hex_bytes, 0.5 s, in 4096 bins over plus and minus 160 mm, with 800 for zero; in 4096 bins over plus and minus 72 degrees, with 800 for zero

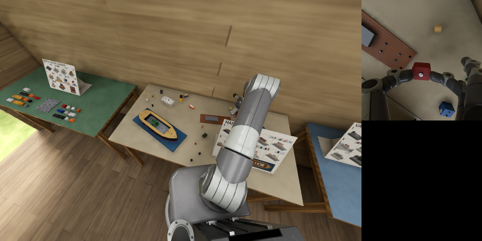R 474 852 666, 0 100 0, 88 0 48, 32, tips 0 -29 159, 30 95 176, 0 26 160, -30 98 175. Base. Camera 926, 0 82 57, 100 0 0

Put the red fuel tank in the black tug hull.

98B36471F7FF7FA6A0E398008008008008008008008008008007CC81E800800800
